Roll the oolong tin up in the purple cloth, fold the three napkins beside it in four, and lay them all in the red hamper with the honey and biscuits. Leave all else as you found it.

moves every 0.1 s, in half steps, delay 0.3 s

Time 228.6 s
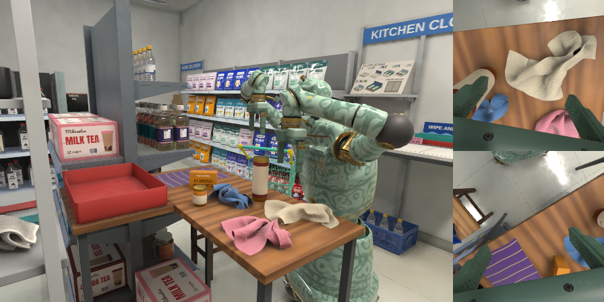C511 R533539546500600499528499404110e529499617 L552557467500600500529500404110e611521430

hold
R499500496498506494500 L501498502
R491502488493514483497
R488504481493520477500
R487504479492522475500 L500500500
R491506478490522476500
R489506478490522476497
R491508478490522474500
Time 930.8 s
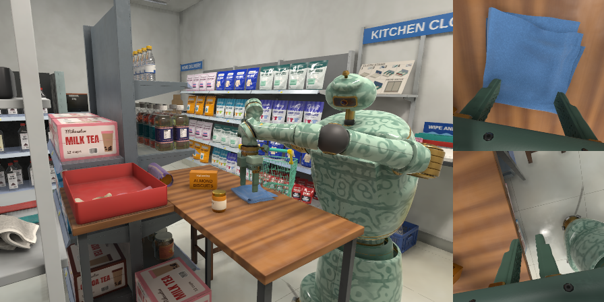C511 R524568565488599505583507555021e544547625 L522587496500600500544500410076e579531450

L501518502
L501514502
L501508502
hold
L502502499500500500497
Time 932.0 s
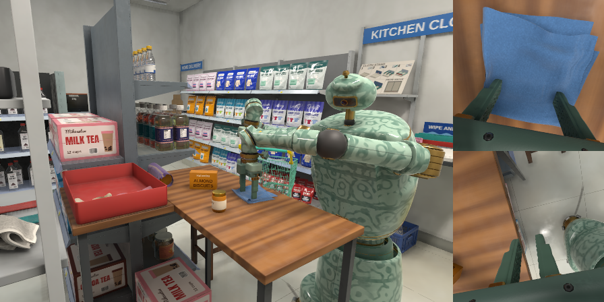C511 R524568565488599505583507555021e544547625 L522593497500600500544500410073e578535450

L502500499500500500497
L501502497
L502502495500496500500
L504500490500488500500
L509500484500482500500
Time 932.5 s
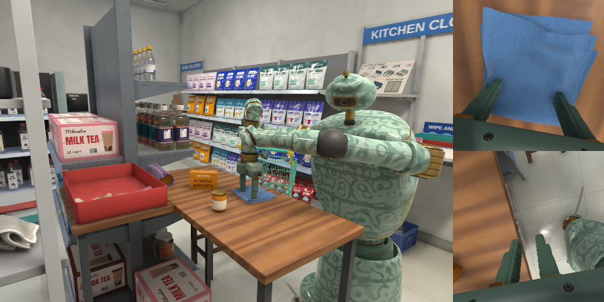C511 R524568565488599505583507555021e544547625 L522593496500600500544500410073e578535450

L511500478500480500500
L514500475500480500503
L517500472500480500500
L519500467500480500500
L520500464500480500500
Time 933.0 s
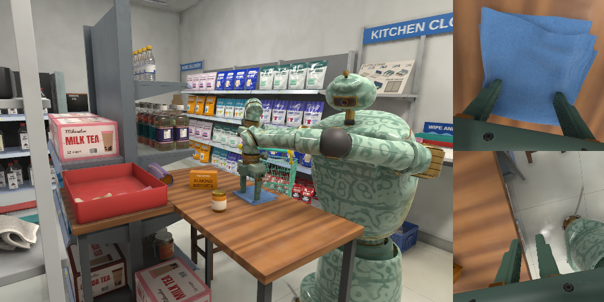C511 R524568565488599505583507555021e544547625 L524593492500600500557500418076e580533445

L522500463500480500500
L523500465500480500500
L521500466500480500500
L520500464499480498500
L519500467499478498500
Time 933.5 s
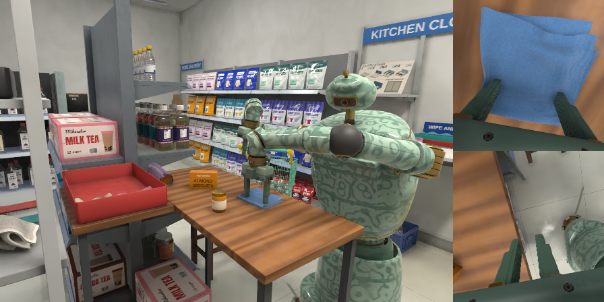C511 R524568565488599505583507555021e544547625 L529593484500600500570500429076e583530436

L518500469500476500500
L518500469500476500500
L520500468500476500500
L520500468500474500500
L517500467500474500500
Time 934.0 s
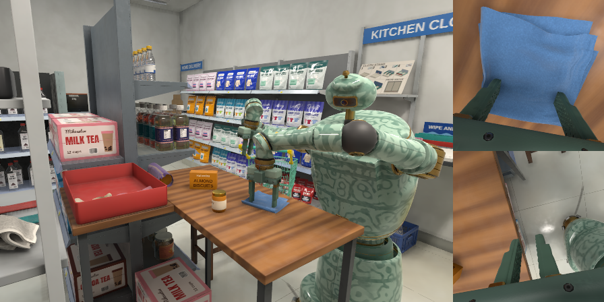C511 R524568565488599505583507555021e544547625 L533593475500600500584500445076e587526428

L517500467500474500500
L520500468500474500500
L519500467500476500500
L519500467500476500500
L520500468500474500500
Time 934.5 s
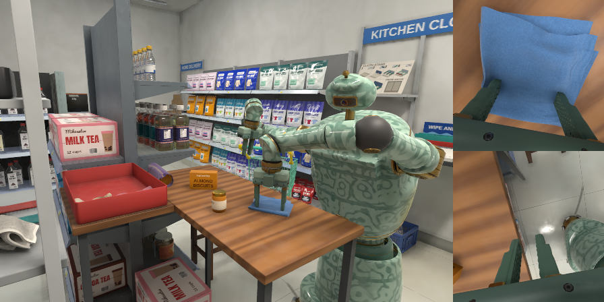C511 R524568565488599505583507555021e544547625 L538593466500600500594500467076e592523420

L520500468500474500500
L520500468500476500500
L520500468500476500500
L518500469500474500500
L520500468500474500500
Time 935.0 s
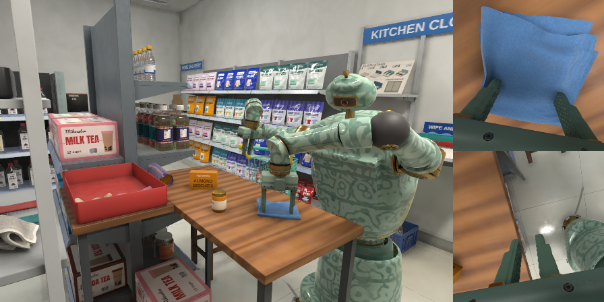C511 R524568565488599505583507555021e544547625 L544593456500600500600500492076e599519413

L520500470500476500500
L520500470500478500500
L519500471500480500500
L519500471500482500500
L519500471500482500500
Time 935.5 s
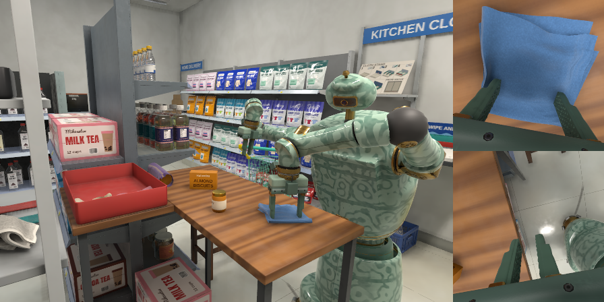C511 R524568565488599505583507555021e544547625 L548593449500600500599500514076e604516409

L520500470500480500500
L520502470500480500500
L519500473500480500500
L519500473500480500500e521486494
L519500473500480500497e522476500
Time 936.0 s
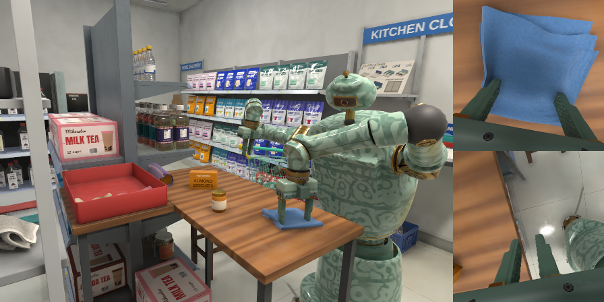C511 R524568565488599505583507555021e544547625 L553593441500600501595500531076e611515404

L519500471498480501490e523470504
L519500471498480501500e520470507
L519500473499480498509e517470510
L520500475500480500500e517472510
L516500481500486500500e514480507
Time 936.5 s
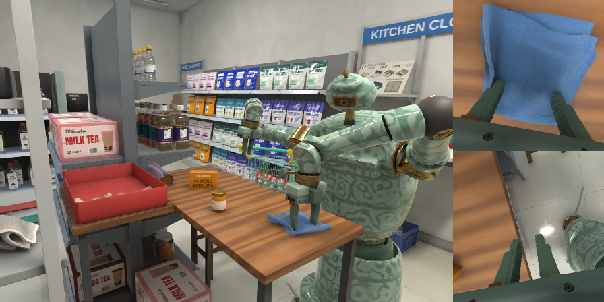C511 R524568565488599505583507555021e544547625 L558593432500600500586500550066e619508403

L509500490500494500500
hold
hold
hold
hold
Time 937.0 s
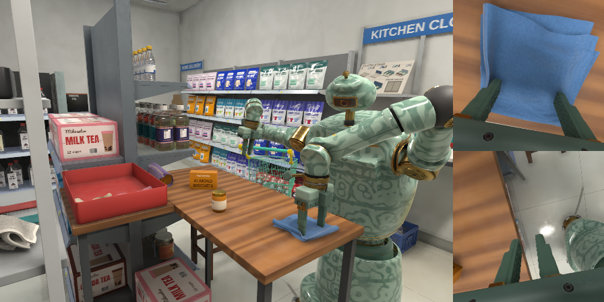C511 R524568565488599505583507555021e544548625 L561593428500600501581500559075e622504404

hold
L502502499
L503504497
L508504493499500498500
L512504487
L516502481
L518502476
L521504472e523514478
L523504471e529520471
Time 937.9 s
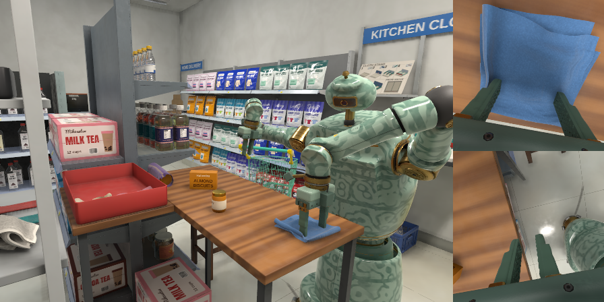C511 R524568565488599505583507555021e544548625 L562593426500600500581500559075e624504403

L523504471e529516476
L520504475e528508483
L516502481
L512504487
L508504493
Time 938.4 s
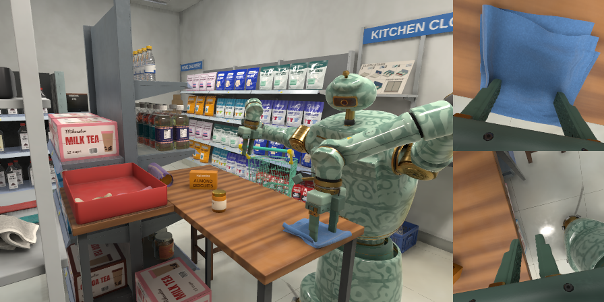C511 R524568565488599505583507555021e544547625 L567593420500600500581500559075e630507398

hold
hold
hold
L502482499500502500500e509504494
L502462499500504500500e514506492
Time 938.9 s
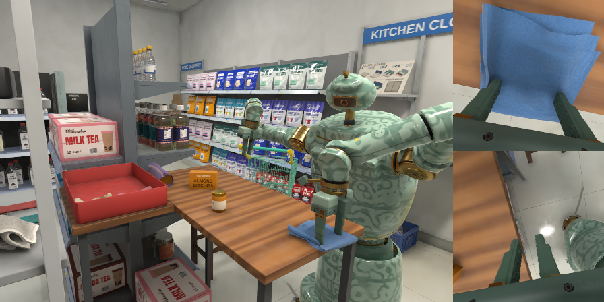C511 R524568565488599505583507555021e544547625 L569593417500600500581500559075e633508396

L502458499500504500500
L502464499498506501500
L501474497498514505500
L502484495497522510500e524516484
L504488494498526512500e529528476
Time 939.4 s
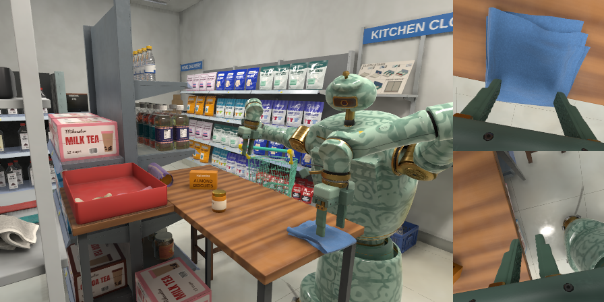C511 R524568565488599505583507555021e544547625 L570586417500600500582500557075e635508395

L506490493498526512500e531524479
L508488493496526512500e532520483
L510490492496526512500
L510492492498526512500
L510492492497526510500
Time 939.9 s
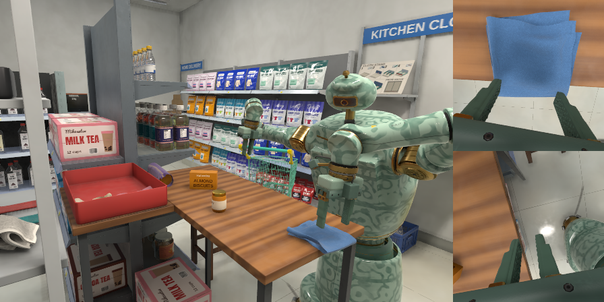C511 R524568565488599505583507555021e544547625 L571582415491600499592509538075e642511392

L510494492496526510500
L510494492496526512500
L510494492498526512500e535532486
L512496491498526512500e535544484
L509498490496526512500
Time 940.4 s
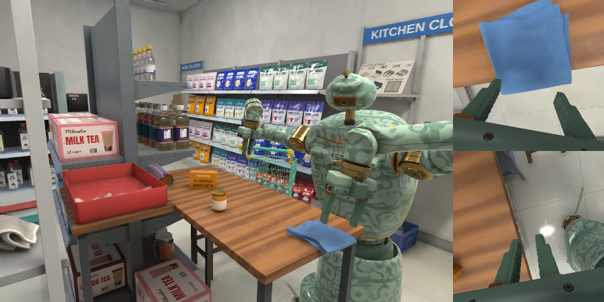C511 R524568565488599505583507555021e544547625 L573580413480598499597520514075e651517388

L507498491498526512500
L506498493501526513500
L506500493506524515500
L506502493507524517500
L506502493507524517500
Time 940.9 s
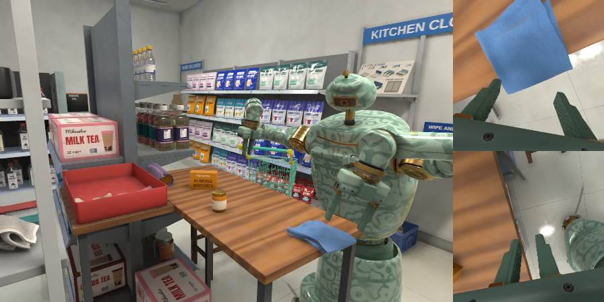C511 R524568565488599505583507555021e544547625 L575579410469595504595531490075e660526385

L506504493509524516500
L507504491509524516500
L508506493509526516500
L507508495507526517500
L507510495507524517500
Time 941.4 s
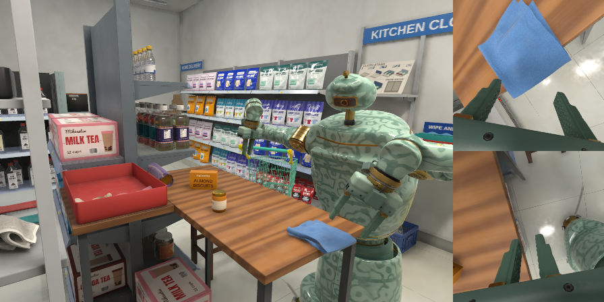C511 R524568565488599505583507555021e544547625 L576580408458589518584546472075e670535384

L506508493509524516500
L507508495509524516500
L507510495506524515500
L506510498506524515500
L504512499509524516497
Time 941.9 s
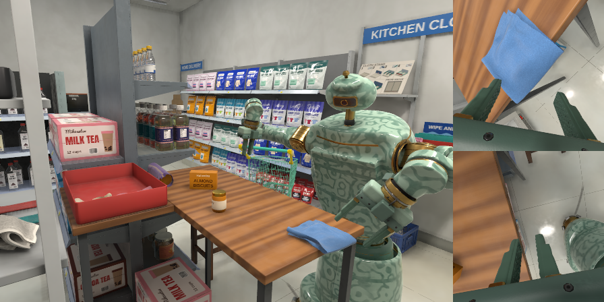C511 R524568565488599505583507555021e544547625 L578582406451580535568560458075e677541385

L502514499510520515500
L502514499512516515500
L503516501512514515500
L502520499512512515500
L500522500512512515500
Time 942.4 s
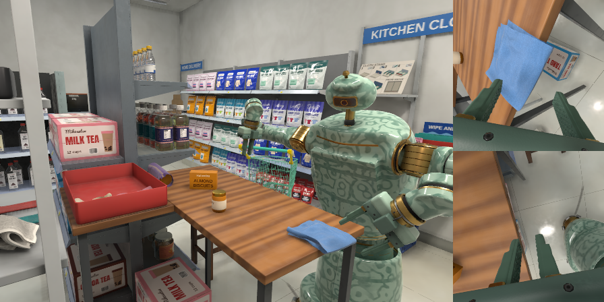C511 R524568565488599505583507555021e544547625 L579586405449568553547573451072e679545385

L501520502511512513500
L501512502
L500504500
L501500502500500500500
hold
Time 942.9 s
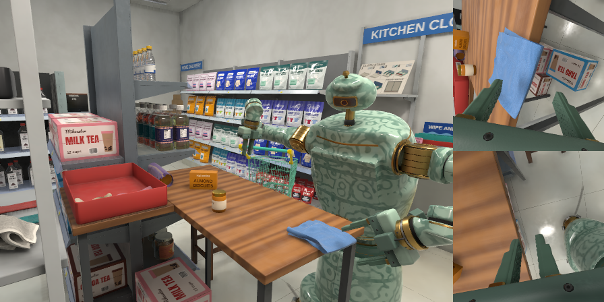C511 R524568565488599505583507555021e544547625 L579591405448556564534583455072e678548385

L499500503
L491504510
L483508522500500500497
L480506525
L481504523
L483502522
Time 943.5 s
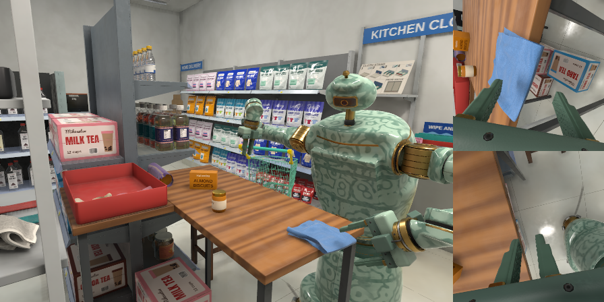C511 R524568565488599505583507555021e544547625 L578592407448556564534583455072e677548384

L484502524
L484500524e483492496
L487500520
L490498517
L494498513500500500494
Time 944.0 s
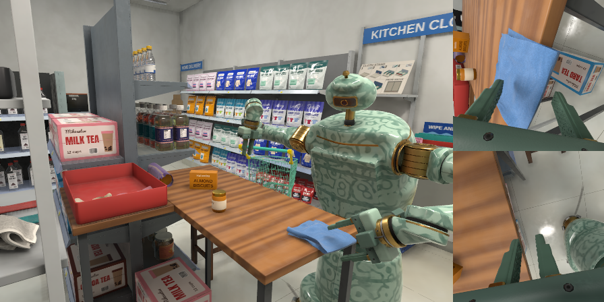C511 R524568565488599505583507555021e544547625 L572593413448556564534583455069e673548383

L498494505
L500488500500500500494
L502484499
L502482499500500500494
L502484499
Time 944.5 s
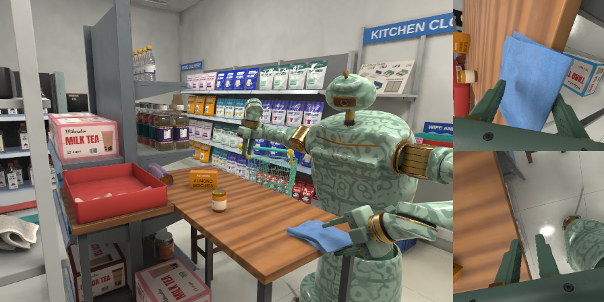C511 R524568565488599505583507555021e544547625 L570592417448556564534583455059e670547383

L501488497500500500492
L503490497
L503490497
hold
hold
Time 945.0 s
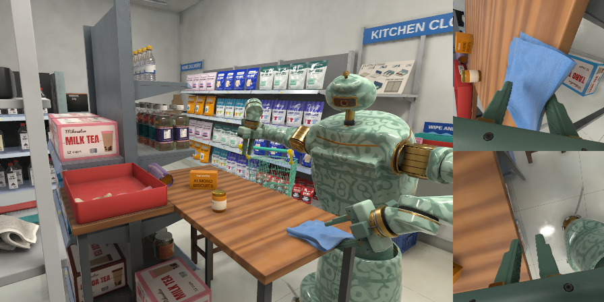C511 R524568565488599505583507555021e544547625 L571589416448556564534583455045e671546383

hold
hold
hold
L503498501
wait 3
L501502497500500500494
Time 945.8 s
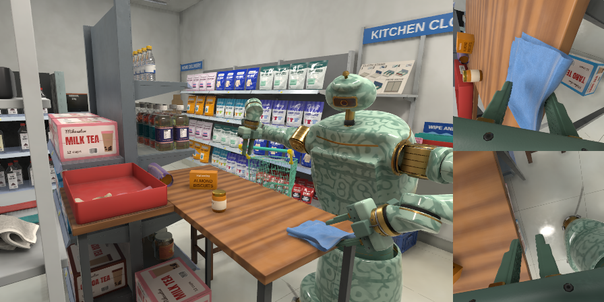C511 R524568565488599505583507555021e544547625 L571588416448556564534583455045e672546383

L503504497500500500486
L503504497
L504504499501500502494
L504504499
L503504497500500500494
L503504497
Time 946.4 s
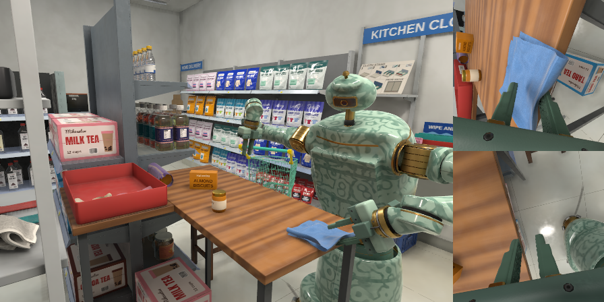C511 R524568565488599505583507555021e544547625 L571589415448556564534583455025e672546383

L504504499500500500496
L504502499
L502502499500500500496
L502502499
L502502499
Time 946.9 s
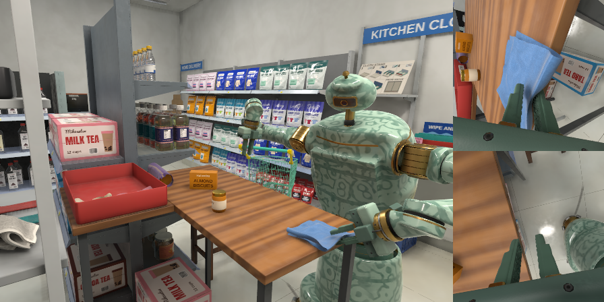C511 R524568565488599505583507555021e544547625 L572590414448556565534583455015e672547383

hold
L502500499500500500497
L502500499500500500494
L502500499
L502500499500500500504
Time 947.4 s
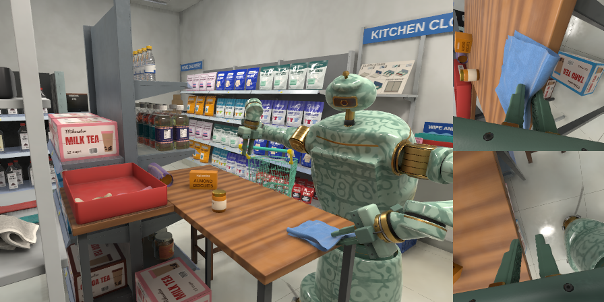C511 R524568565488599505583507555021e544547625 L572591414448556565534583455007e673547383

L502500499500500500495
hold
hold
hold
hold
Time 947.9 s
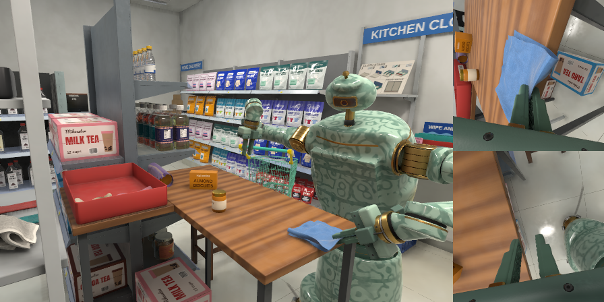C511 R524568565488599505583507555021e544547625 L572591414448556565533583456003e673547383

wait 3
L502492499494500496500
L502484499488500492500
L502478499487500490500
L502476499488500492500
L500474500487500490500
L499472503487500488500
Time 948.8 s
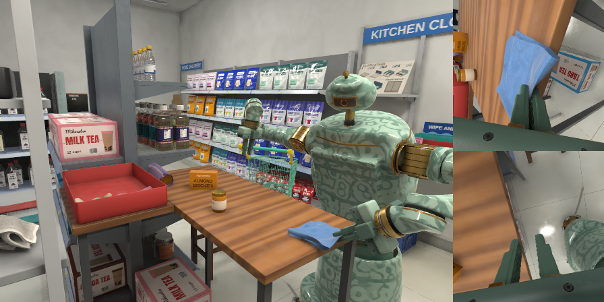C511 R524568565488599505583507555021e544547625 L573588413451562561537579451002e672545383

L496470506485500489500
L495470509485500489500
L495470509485500489500e474466500
L493470509487500488500
L492468512485500489500
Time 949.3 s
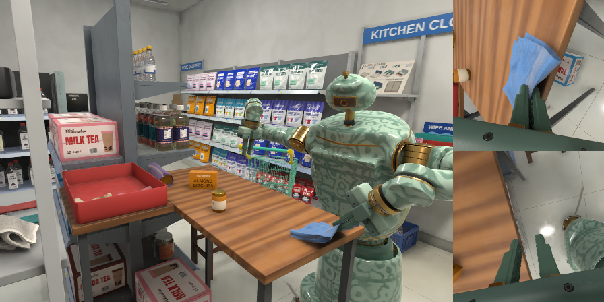C511 R524568565488599505583507555021e544547625 L572582414456572553544569442002e670541383

L491470514483498490500
L489468515483498490500
L487468516484498487500
L487468516484498487500
L488468513483498490500
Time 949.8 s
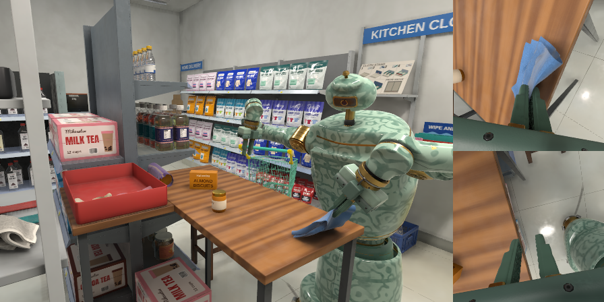C511 R524568565488599505583507555021e544547625 L569573418465584540552553433002e661530383

L491466510484496491500
L494468507486496493500
L493468505489496494500
L493468505489494494500e477476511
L495468504487494494500e480480510
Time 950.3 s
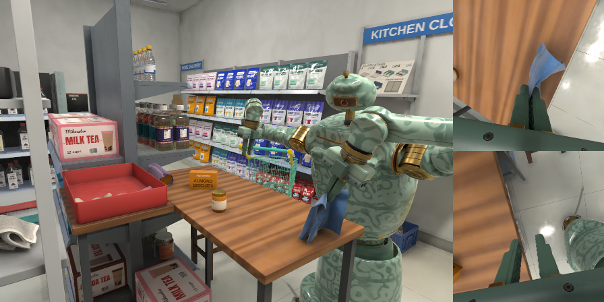C511 R524568565488599505583507555021e544547625 L567565421472592528558539428002e653521386

L496472501489496494500e480482510
L499482498492498497500e488488507
L500492500
hold
hold
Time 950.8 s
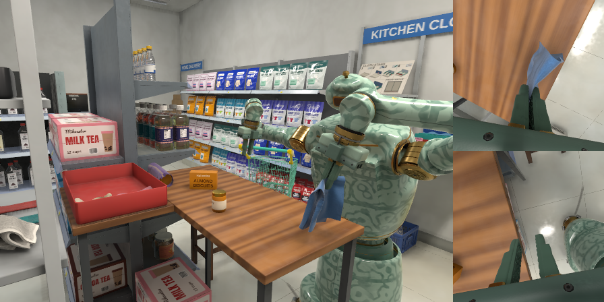C511 R524568565488599505583507555021e544547625 L565558421476596517563528427002e647515389

hold
hold
hold
hold
L511484485498494501500e511506496
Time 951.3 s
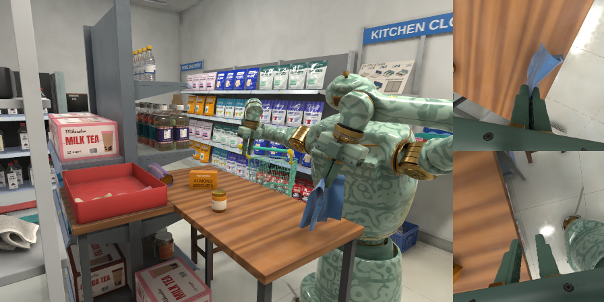C511 R524568565488599505583507555021e544547625 L565557421476596516563528427002e647514389

L520468470497488503500e525512492
L524462463498486505500
L524464463498486505500
L525466464497486503500e530510494
L526468462497486503500e526512494
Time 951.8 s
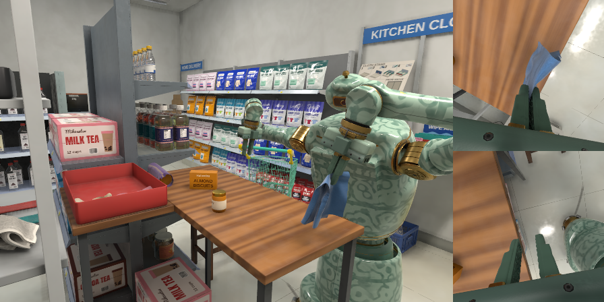C511 R524568565488599505583507555021e544547625 L568552416473595513567529432002e651516388

L525472460497486503500e528512495
L528474461495486504500e526512496
L528476461496484506500e528516495
L528478461498484505500e528518495
L529480460500484504500e526518496
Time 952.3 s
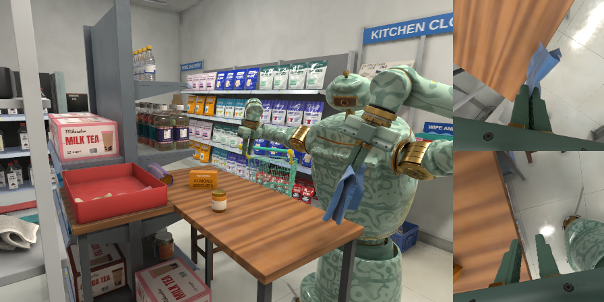C511 R524568565488599505583507555021e544547625 L575544405468594507574530440002e659519387

L529480458500484506500
L531480458498484507500
L531482458498484507500
L531484458498484505500
L529488460498484505500e521520498
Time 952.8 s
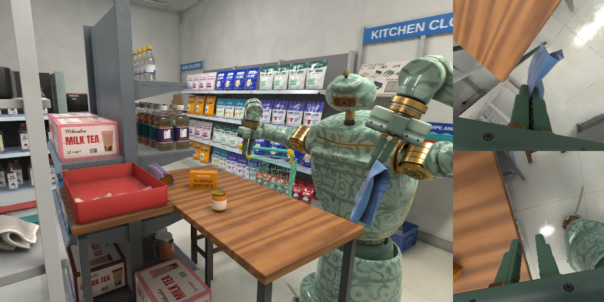C511 R524568565488599505583507555021e544547625 L582539395462592502580534450002e665523386

L520492475
L507498491
hold
hold
hold
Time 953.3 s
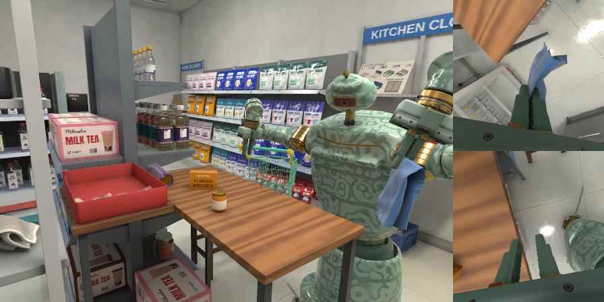C511 R524568565488599505583507555021e544547625 L588536386458591496583537459002e672527386

B501499499
B503497496
B505495493
B506493491
B508490488
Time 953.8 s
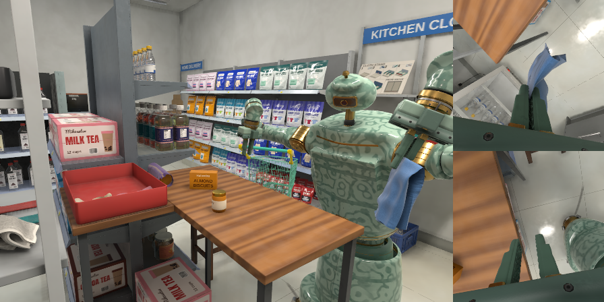C511 R524568565488599505583507555021e544547625 L587536386458591496583537459002e671527386

L503498501 B511488485
B513486483
B514484481
B516482478
B517480476
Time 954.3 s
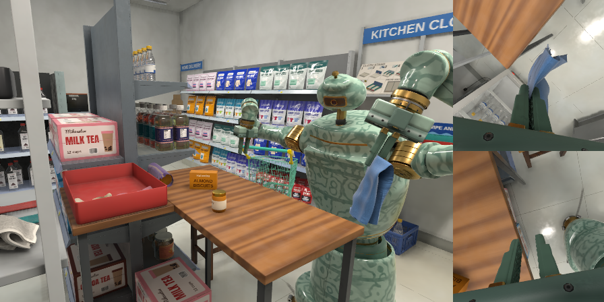C511 R519568573489599506586507551021e542547631 L575536391458591498581537455002e660527387

B519479474
B520478472
B521476470
B522474469
B523473467
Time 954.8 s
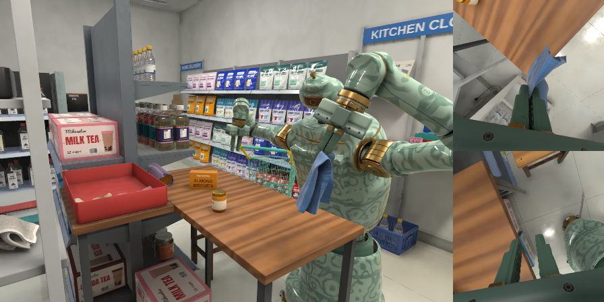C511 R510568589489599507590507544021e538547644 L549536403458591502577537448002e635527391

B524472466
B525472466
B525471465
B525471464
B525471464
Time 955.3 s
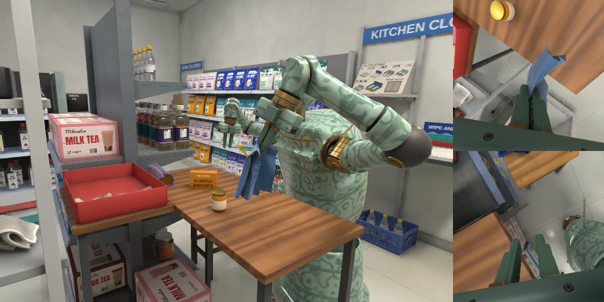C511 R499568614490599508595507531021e534547666 L513536424458591507570537438002e594527402

B525471464
B526470464
B525471465
B524472466
B524472467
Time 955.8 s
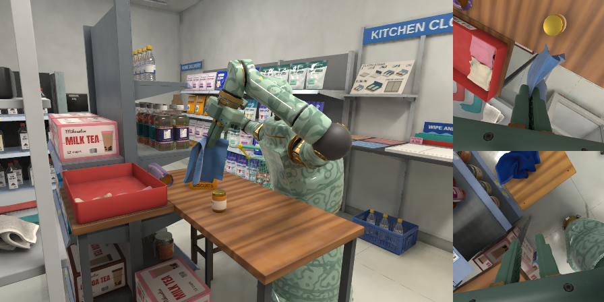C511 R492568641491599509598507518021e534547688 L480536451460591513561537430002e557527418

B524473468
B522475468
B521476470
B520477472
B519478474
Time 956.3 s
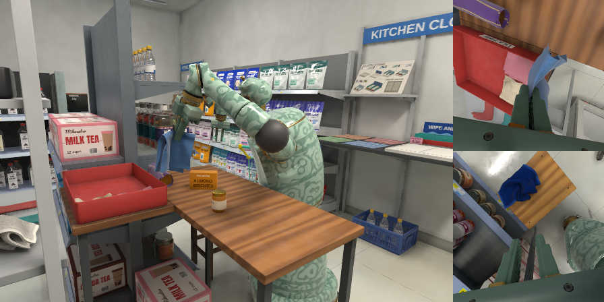C511 R488568666493599510600507506021e536547707 L453536479462591518552537423002e526527437

B517480476
B516482478
B515484480
B513486483
B510488485
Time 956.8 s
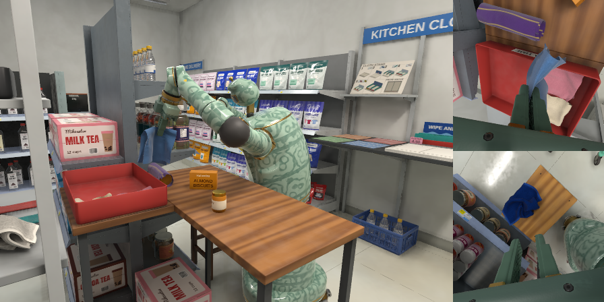C511 R488568686493599511600507496021e539547722 L435536503463591521544537418002e503527454

B508490487
B507492490
B505495493
B503497496
hold
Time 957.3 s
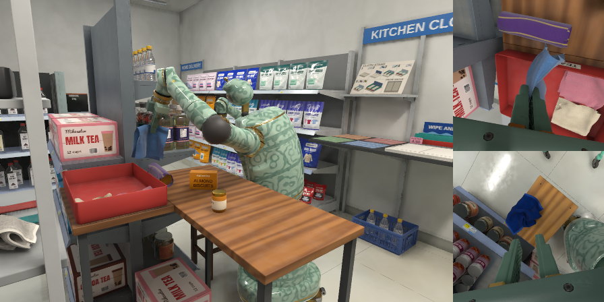C511 R488568696494599511599507491021e541547730 L426536517465591523540537416002e491527464

hold
hold
hold
hold
hold
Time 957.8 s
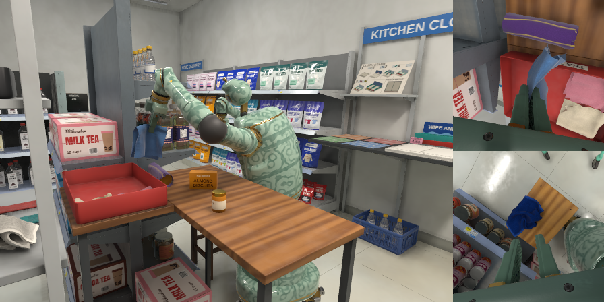C511 R488568698494599511599507490021e541547731 L425536518465591523539537416002e490527466

hold
hold
hold
hold
hold
